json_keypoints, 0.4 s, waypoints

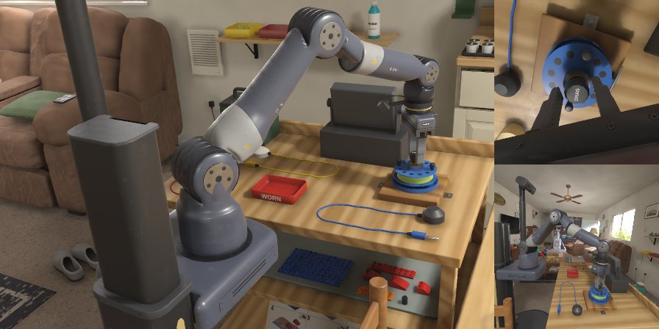R 589 -269 107, 0 0 -100, 79 61 0, 42. Base. Camera -747 -672 751, 74 52 -43, 54 -84 -9
{"arm": {"points": [588.6, -269.2, 226.6, 563.8, -288.2, 106.5, 613.3, -250.0, 106.6]}, "base": [0.0, 0.0, 0.000]}

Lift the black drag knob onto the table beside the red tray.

{"arm": {"points": [588.7, -268.9, 227.0, 558.4, -261.0, 107.0, 618.9, -276.6, 107.0]}, "base": [0.0, 0.1, 0.000]}
